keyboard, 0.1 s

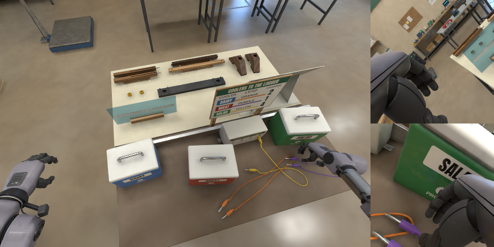R 605 828 285, -9 100 -3, 4 3 100, 25, tips 15 27 125, 22 67 125, 5 66 126, -11 40 66, -27 37 60. L -466 584 150, -18 92 34, 7 36 -93, 40, tips 15 -19 124, 23 -75 126, 5 -74 125, -13 -75 122, -34 -75 110. Base. Head -15 60. Camera 1659, 0 87 50, 100 0 0

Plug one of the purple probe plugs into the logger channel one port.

R> a5 f7 w1 e1 l1 z5 thumb 0 -2 0 index 0 1 0 middle 0 1 0
